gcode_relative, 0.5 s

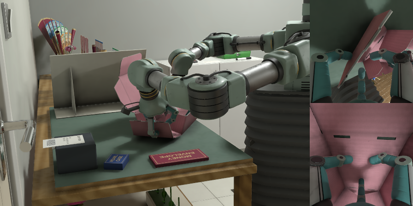R 511 -21 18, 10 15 -98, -86 51 -1, 75, tips 0 -30 132, 25 14 130, -67 39 147. L 493 211 61, -1 -50 -86, 86 -45 25, 45, tips 0 30 133, 27 -16 133, -26 -15 133. Base. Camera 90 1405 439, 32 -92 -23, -95 -32 -4

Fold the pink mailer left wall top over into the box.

T1 G91 G1 X0.4 Y-0.5 Z0.5 A-0.3 B-0.1 C-0.1 S71.6
T1 M100 (middle) 1.2 0.0 0.3
T2 G91 G1 X-0.8 Y-42.1 Z45.7 A0.1 B-2.7 C0.1 S44.4
T2 M100 (index) 0.2 0.6 -0.4
